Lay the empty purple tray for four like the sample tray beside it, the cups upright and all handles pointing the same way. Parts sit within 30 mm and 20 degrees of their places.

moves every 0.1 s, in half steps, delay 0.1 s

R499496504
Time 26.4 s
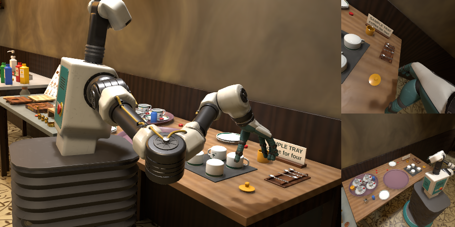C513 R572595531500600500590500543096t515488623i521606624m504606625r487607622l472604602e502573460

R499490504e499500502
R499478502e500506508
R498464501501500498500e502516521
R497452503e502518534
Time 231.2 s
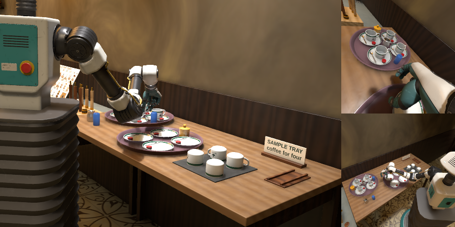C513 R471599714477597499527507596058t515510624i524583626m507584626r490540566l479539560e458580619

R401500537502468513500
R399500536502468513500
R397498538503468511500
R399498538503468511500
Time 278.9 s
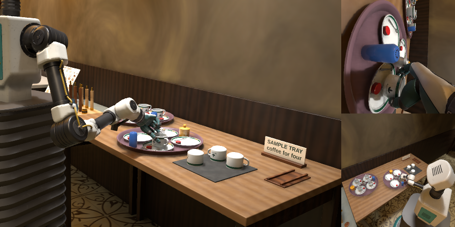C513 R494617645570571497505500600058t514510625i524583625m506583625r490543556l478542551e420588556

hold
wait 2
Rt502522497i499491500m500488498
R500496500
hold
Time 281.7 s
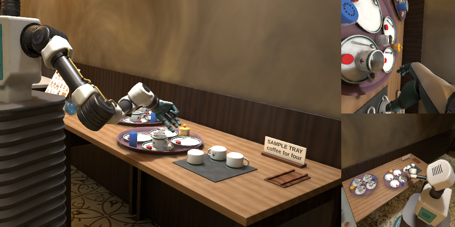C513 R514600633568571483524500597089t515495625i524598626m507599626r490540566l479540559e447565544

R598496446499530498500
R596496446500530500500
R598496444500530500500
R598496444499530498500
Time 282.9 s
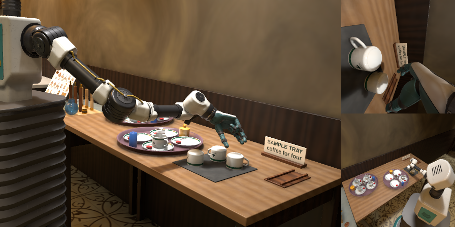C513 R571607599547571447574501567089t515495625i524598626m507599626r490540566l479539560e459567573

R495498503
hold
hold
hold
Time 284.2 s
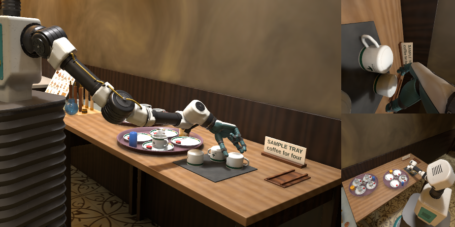C513 R571615600548570447574501568089t515495625i524598626m507599626r490540566l479539560e458569576

R496518501t500511500i500489500m500489500
R496512499t500510500i500490500m500489500
R496504499t499510500i500490500m500488500
Rt499510500i500490500m500490500
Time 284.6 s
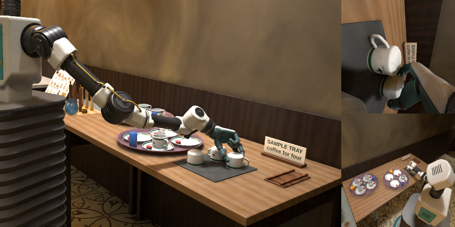C513 R571619600548570447574500568065t515506625i524587626m507586626r490540566l479539560e457570580

Ri500496500m500499500
R496496501502502501500t500498500i500501500m500499500
Rt501505500i499498500m500496499r500500499l500501499
Rt501513499i499493499m500491498r500500497l501500497
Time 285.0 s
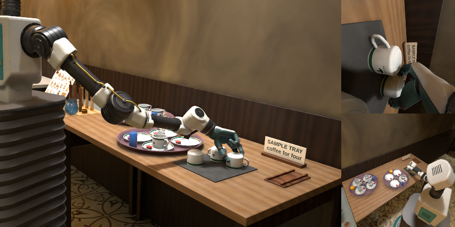C513 R570619600547571448574500567062t514508625i524584626m507585626r490540566l479539560e457570580

R498492499t502520498i499490499m499489498l501500497
R498474499r500500497l501501497
R498448499t502521497i500490499m500488498r500500497l501500497
R497416497t500520497m500488498r500500497l501500498
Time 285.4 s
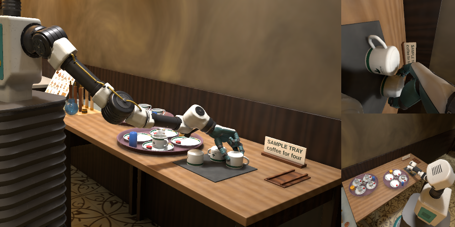C513 R571617600547571448574500567058t516510625i523582625m506583625r490540563l479540556e457570579

R494394498r500500497l500500498
R489396503501498502500i499490499r500500497l500500498
R481412509504494507500
R466444517507490517500r500501497l500501498
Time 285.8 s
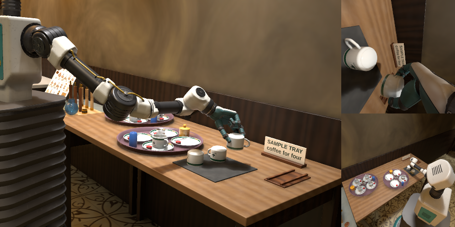C513 R569598600547572449573500568058t516509624i524582625m506583625r490540559l479539553e460564569

R451470523509486524500
R443488529512484529500
R440494532512482531500
R438496533513482533500t499521498r499501499l500501499
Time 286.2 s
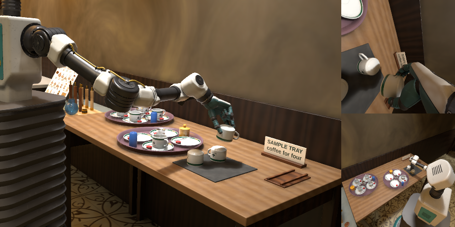C513 R559593606539583459565507576058t516509624i524582625m506583625r490541557l479540552e463553558

R436496533513482533500
R438498533513482533500
R440498532515482532500r500502499
R440498534515482532500
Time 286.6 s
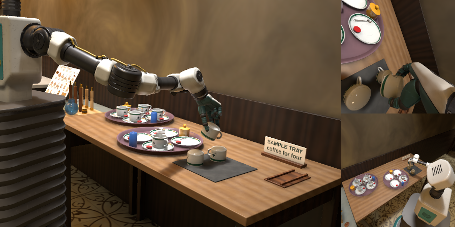C513 R544594614520594472550514586058t514509624i524582625m506583625r490542556l478541551e466538550

R440496534513482531500
R440498532513484531500
R440498532513482533500
R438500533515482534500
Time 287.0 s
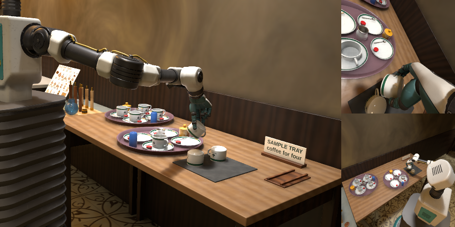C513 R531594622501598483534516593058t514509624i524582625m506583625r490543556l478541551e467535551

R438500533513482531500
R440500534513482531500
R440500534513482531500
R440500534513482531500
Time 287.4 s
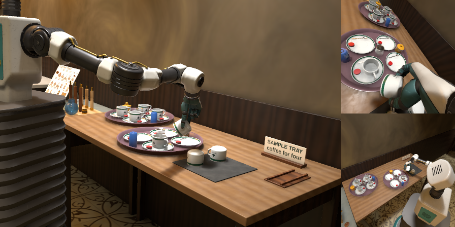C513 R520595629483598491520513597058t514509624i524582625m506583625r490543556l478541551e467540553

R440500534511482533500t502521498
R439502536513482533500
R439502536513482531500
R440502534512482531500
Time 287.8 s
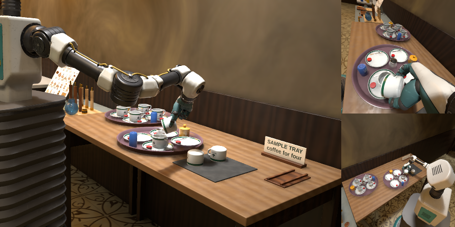C513 R506596636461592496505506600058t515509624i524582625m506583625r490543556l478541551e466549560

R438502533512482531500
R440504534513482531500
R439504536513482531500
R439504536512482531500
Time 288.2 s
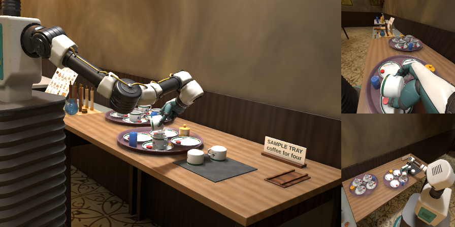C513 R493597643442581498491496599058t515509624i524582625m506583625r490543556l478541551e465557569

R442502533510484530500
R464500521507490519500
R485498508
hold
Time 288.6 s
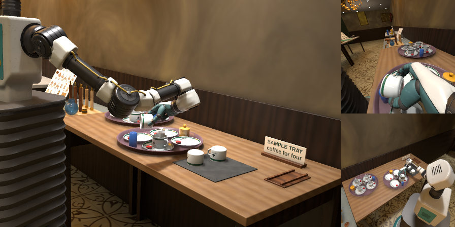C513 R484598649429570496482488598058t515509624i524582625m506583625r490543556l478541551e462564578

hold
hold
hold
B502503499
B506511496
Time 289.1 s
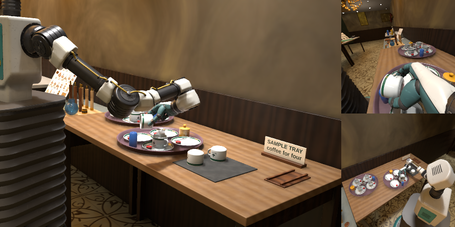C513 R484598649429570496482488598058t515509624i524582625m506583625r490543556l478541551e462564578

B513522491
B520534487
B525543484
R496496507 B529549481
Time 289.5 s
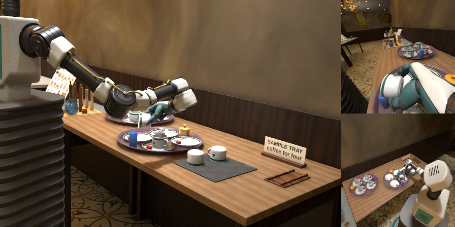C513 R480598654429570498485487598058t515509624i524582625m506583625r490543556l478541551e456564584

B531552479
B531552480
B529550481
B526544483
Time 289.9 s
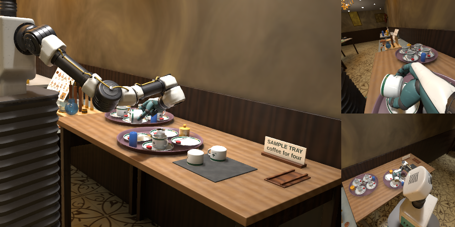C513 R470597670429571502491488599058t515509624i524582625m506583625r490543556l478541551e443564601

B521536486
B516527489
B509515494
B504507497
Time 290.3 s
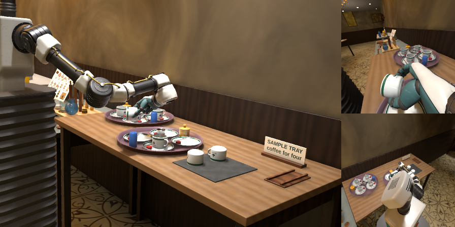C513 R464598682429571505495488599058t515509624i524582625m506583625r490543556l478541551e434563614

B504509497
B508520493
B513534488
B518545484
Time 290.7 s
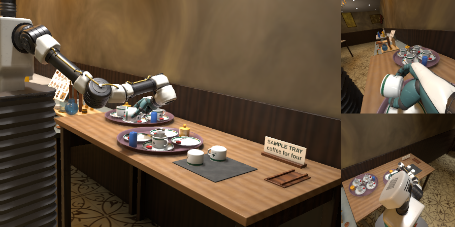C513 R463598683429570507497487599058t515509624i524582625m506583625r490543556l478541551e430563618

B522552482
B524556480
B525557479
B523554480
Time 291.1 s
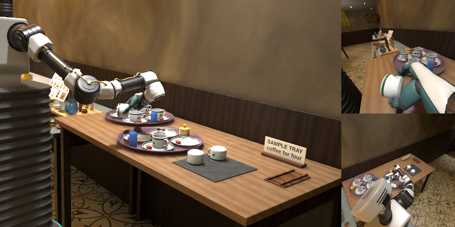C513 R451597699430571510502488599058t515509624i524582625m506583625r490543556l478541551e416564633

B521550482
B518542485
B514533488
B508521492
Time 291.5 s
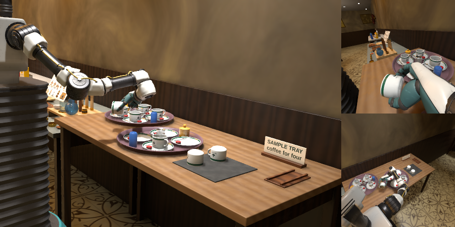C513 R442597715431571514508488599058t515509624i524582625m506583625r490543556l478541551e402563652

B504510496
hold
hold
hold
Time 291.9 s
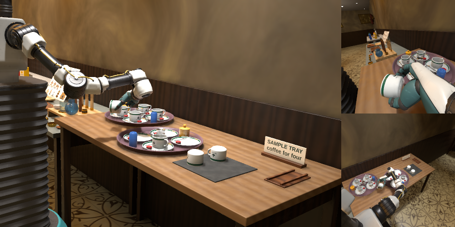C513 R440598717431571515509488599058t515509624i524582625m506583625r490543556l478541551e401563654

hold
hold
hold
hold
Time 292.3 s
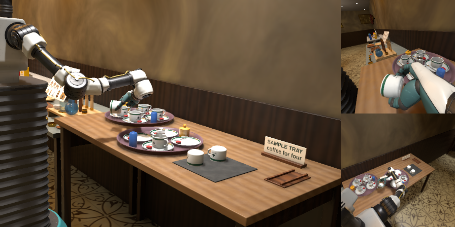C513 R440598717431571515509488599058t515509624i524582625m506583625r490543556l478541551e401564654

hold
hold
hold
R499528502
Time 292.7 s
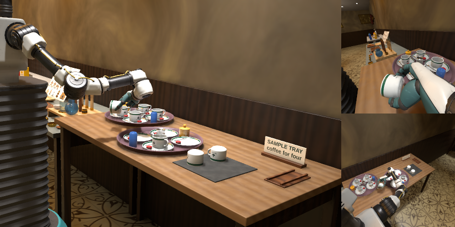C513 R440598717431570515509488599058t515509624i524582625m506583625r490543556l478541551e401564654

R503560503
R501574504
R498568501500498500500
R496556501
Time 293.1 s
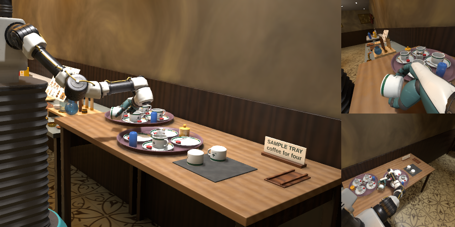C513 R441608717430570515509488599058t515509624i524582625m506583625r490543556l478541551e400567660

R496542501
R496530499
R496518499
R498506499
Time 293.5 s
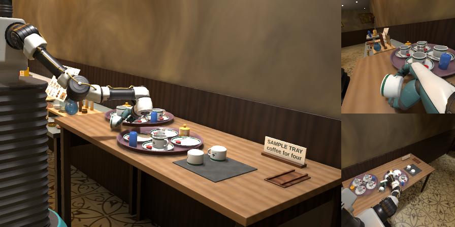C513 R441619717430570515508488599058t515509624i524582625m506583625r490543556l478541551e401569667

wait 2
R496496501
hold
Rt501516499i500493500m500491499
Rt500505500i500498500m500497500
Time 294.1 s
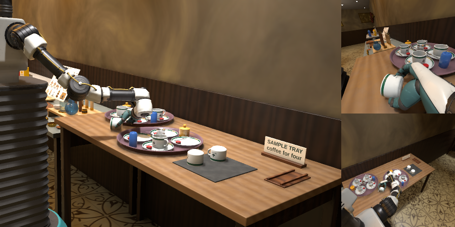C513 R441620717430570515508488599059t515509624i524582625m507583626r490543556l478541551e401569668

Rt500499500i500501500m500501500
Rt500497500i500503500m500503500
Rt500495500i500505500m500505500
Rt500491500i500511500m500510500r500498504l500500503
Rt500494500i500508500m500508500l500499503
Rr500498507l501498506
R496496499499500498500m500501500r500500504l500499504
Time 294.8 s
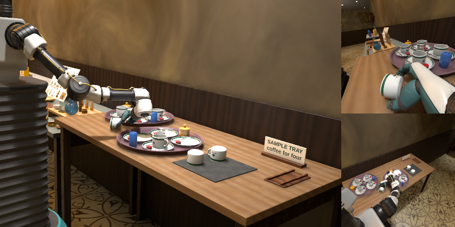C513 R441620717430570515508488599078t515500624i524593626m507593626r490541559l478541554e401569668

R496492499498502485500r500500504
R492488498499504470500l500500502
R488486498496506463500r500500502
R485486500497506461500r500500502
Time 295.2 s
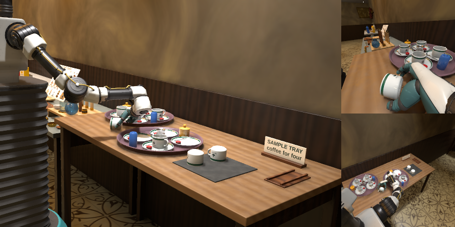C513 R441620717438577515508488599079t515500624i524593626m507594626r490541564l478540557e397570660

R487486500497504461500t500501500l501500501
R487488500497504461500r500499501
R489490501497506461500
R489490501497506461500
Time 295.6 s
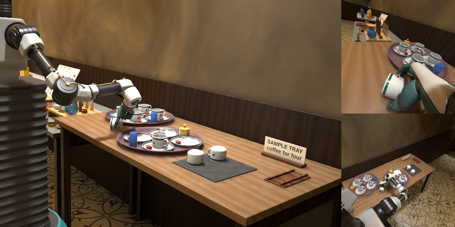C513 R440618717463592514508488599078t515500624i524593626m507594626r490541566l479540559e391569644

R487492502499504462500
R487494502497504461500l500499501
R489496501497504461500
R489496503497504461500
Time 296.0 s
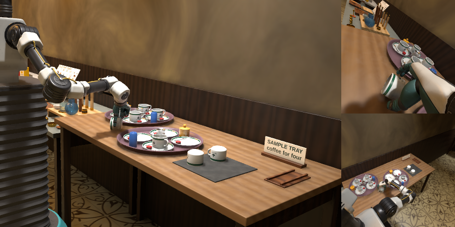C513 R439618717490599513509488599078t515500624i524593626m507594626r490540566l479539559e386564632

R489498503497504461500
R488500505497506461500
R489502503497506461500
R489504503497504461500
